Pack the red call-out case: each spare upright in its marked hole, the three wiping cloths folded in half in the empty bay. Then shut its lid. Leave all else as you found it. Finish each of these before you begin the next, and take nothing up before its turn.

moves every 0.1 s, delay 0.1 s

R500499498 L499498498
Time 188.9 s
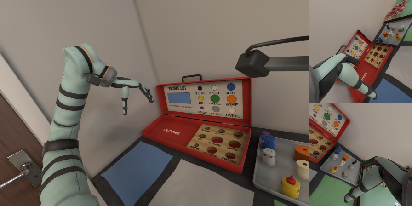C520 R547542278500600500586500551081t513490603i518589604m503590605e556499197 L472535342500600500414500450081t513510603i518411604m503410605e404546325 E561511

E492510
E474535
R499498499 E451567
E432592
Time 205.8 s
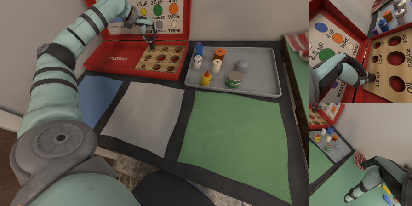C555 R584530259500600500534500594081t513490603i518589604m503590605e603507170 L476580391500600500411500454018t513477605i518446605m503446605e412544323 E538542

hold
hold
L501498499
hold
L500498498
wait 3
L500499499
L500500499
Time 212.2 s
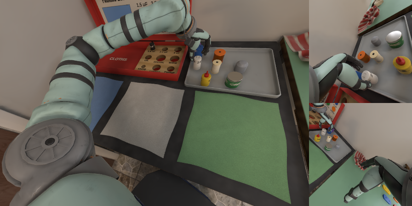C555 R584530259500600500534500594081t513490603i518589604m503590605e603507170 L524582348500600500411500454043t512489605i517433606m503432606e430546329 E538542

L499506499
L499502499
hold
hold
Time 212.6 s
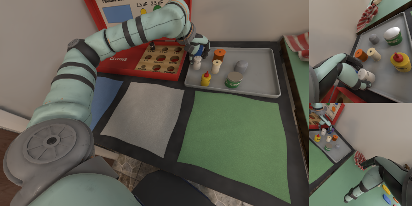C555 R584530259500600500534500594081t513490603i518589604m503590605e603507170 L524585348500600500411500454043t512489605i517433606m503432606e429548329 E538542

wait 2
Lt500493500i500505500m500506500
hold
Lt500493500i500506500m500506500
Lt500495500i500506500m500506500
Lt500495500i500506500m500506500
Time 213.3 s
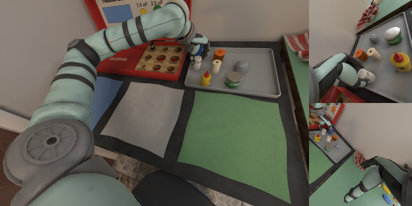C555 R584530259500600500534500594081t513490603i518589604m503590605e603507170 L524585348500600500411500454030t513481605i517439606m503439606e429548329 E538542

Lt500495500i500507500m500506500
Lt500499500i500502500
Lt501493498i500505499m500502499
Lt501486496i500508497m500503498
Lt502481494i500511496m500505497
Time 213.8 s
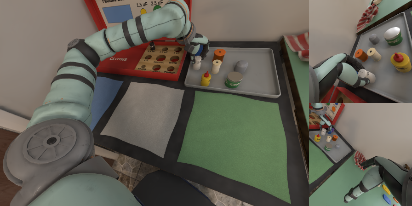C555 R584530259500600500534500594081t513490603i518589604m503590605e603507170 L524585348500600500411500454024t513480605i517443606m503443606e429548329 E538542

Lt501485496i500509497
Lt501489497i500507498m501504499
hold
hold
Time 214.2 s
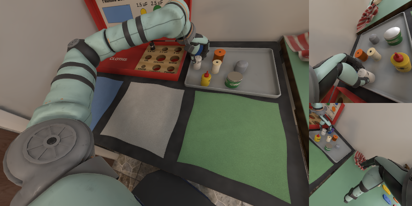C555 R584530259500600500534500594081t513490603i518589604m503590605e603507170 L524585348500600500411500454022t513478604i518444605m503443605e429548329 E538542

L500495499
L500490499
L499484499
L499479499
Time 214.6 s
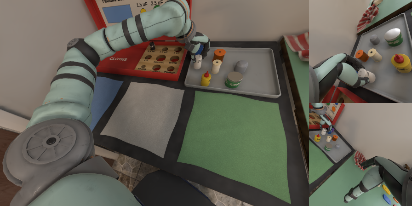C555 R584530259500600500534500594081t513490603i518589604m503590605e603507170 L524584348500600500411500454023t513478604i518444605m504443605e430547329 E538542

L499473499
L498469501
L493469506
L488473513
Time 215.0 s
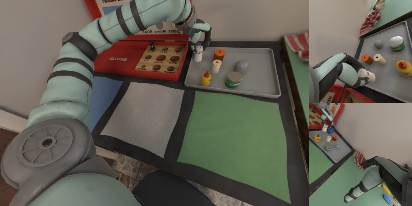C555 R584530259500600500534500594081t513490603i518589604m503590605e603507170 L524573348500600500411500454023t513478604i518444605m504443605e430542329 E538542

L481482520
L476492526
L475497528t501488497i499508498m500505498
L475499528t501486496i499509497
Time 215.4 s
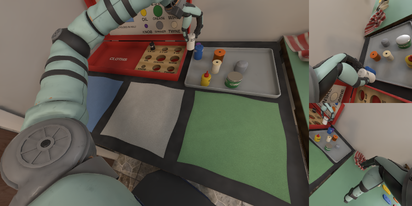C555 R584530259500600500534500594081t513490603i518589604m503590605e603507170 L516565357500600500411500454023t513478604i518444605m504443605e426539328 E538542

L474499528t502484496i499510497m500506498
L474499527t502484495
L475498527
L475499527
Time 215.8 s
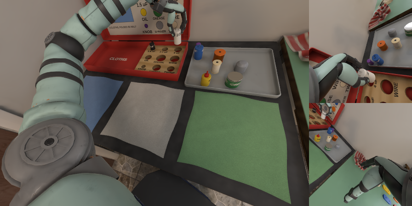C555 R584530259500600500534500594081t513490603i518589604m503590605e603507170 L505565370500600499411500454022t513478604i518444605m503443605e421539327 E538542

L476501526
L478505525e500502500
L484514518
L490522510
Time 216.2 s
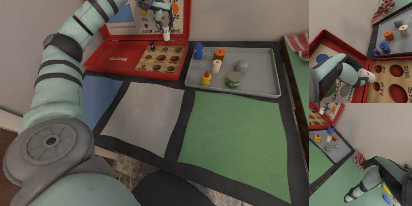C555 R584530259500600500534500594081t513490603i518589604m503590605e603507170 L495566382500600499411500454022t513478604i518444605m503443605e420540326 E538542

L495522503t501486497i499509498
L498519499t500489497i499507498m500504498
L500513498
L500508499
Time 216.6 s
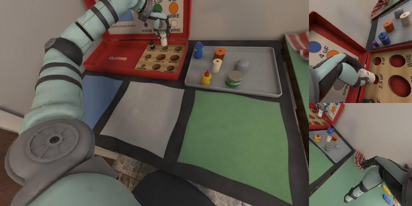C556 R584529259500600500534500594081t513490603i518589604m503590605e603507170 L492576385500600500411500454022t513478604i518444605m503443605e418543325 E538542

L500503499m501504499
hold
L500498498
hold
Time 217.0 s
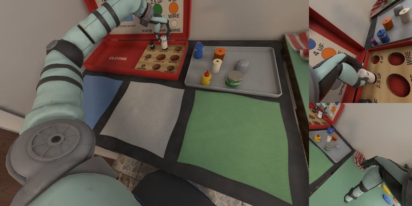C556 R584529259500600500534500594081t513490603i518589604m503590605e603507170 L492579385500600500411500454023t513478604i517444605m504443605e418544325 E538542

hold
L500499499
L500500499
L499502498
L499503498
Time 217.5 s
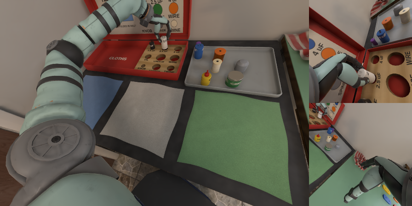C555 R584529259500600500534500594081t513490603i518589604m503590605e603507170 L492579385500600500411500454023t513478604i517444605m504443605e417544326 E538542

L500503499
L500504499
L500504498
L500503498
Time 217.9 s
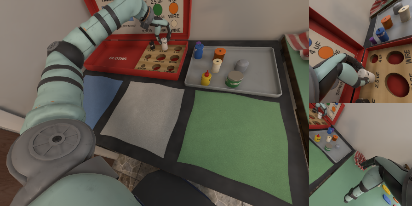C555 R584529259500600500534500594081t513490603i518589604m503590605e603507170 L492582385500600500411500454023t513478604i517444605m504443605e417545325 E538542

L499503499
L500503499
L500502499
L500501499
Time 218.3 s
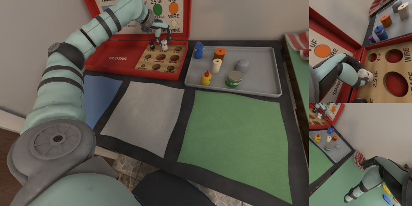C555 R584529259500600500534500594081t513490603i518589604m503590605e603507170 L492584385500600500411500454023t513478604i517444605m504443605e417546325 E538542

hold
hold
Lt501491498i500505499m500503499
Lt500497500i500502500m500501500
Lt500501500i500499500m500499500
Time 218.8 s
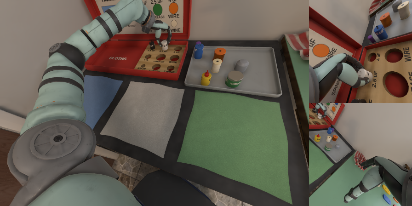C555 R584529259500600500534500594081t513490603i518589604m503590605e603507170 L492585385500600500411500454023t513478604i518444605m504443605e417546325 E538542

Lt500501500i500499500m500499500
Lt500502500i500498500m500498500
Lt500502500i500498500m500497500
Lt500505500i500495500m500495500
Lt500504500
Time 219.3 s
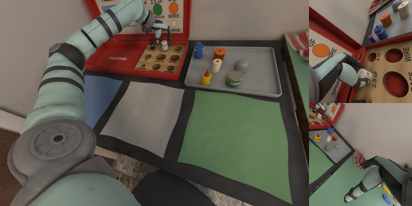C555 R584529259500600500534500594081t513490603i518589604m503590605e603507170 L492585385500600500411500454029t513482605i518441605m504440605e417546325 E538542

hold
hold
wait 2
L499494498t500505500i500495500m500495500
L499489498t500507500i500493500m500493500
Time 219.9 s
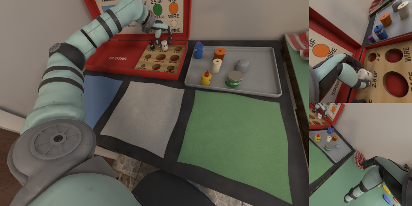C555 R584529259500600500534500594081t513490603i518589604m503590605e603507170 L492585385500600500411500454036t513485605i518437605m504436605e417546325 E538542

L500482499
L501476499
L506474495
L513474491i500499500
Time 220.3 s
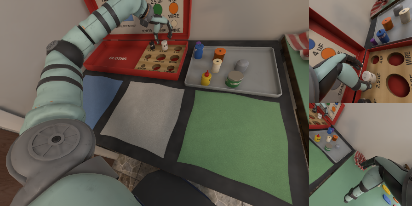C555 R584529259500600500534500594081t513490603i518589604m503590605e603507170 L492578384500600500411500454049t512491605i518430605m504430605e418544326 E538542

L522482486
L529491482
L532496481
L532498480
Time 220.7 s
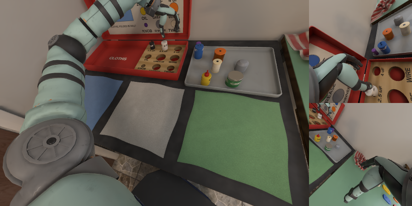C555 R584529259500600500534500594081t513490603i518589604m503590605e603507170 L501571379500600500411500454050t513492605i518430605m504430605e422542327 E538542

L532498480
L532498481
L532499481
L531501481
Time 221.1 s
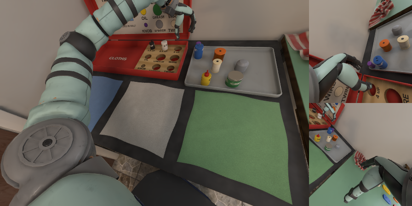C555 R584529259500600500534500594081t513490603i518589604m503590605e603507170 L516571371499600500411499453050t513492605i518430605m504430605e430542329 E538542

L525510484
L519518488
L510522493
L502522497e502509500
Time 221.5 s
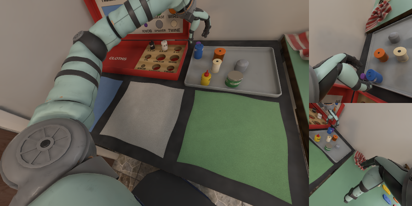C555 R584529259500600500534500594081t513490603i518589604m503590605e602507170 L527575364499600500411499454050t513492605i518430605m504430605e438545330 E538542

L499517499
L499509499
L499504499
hold
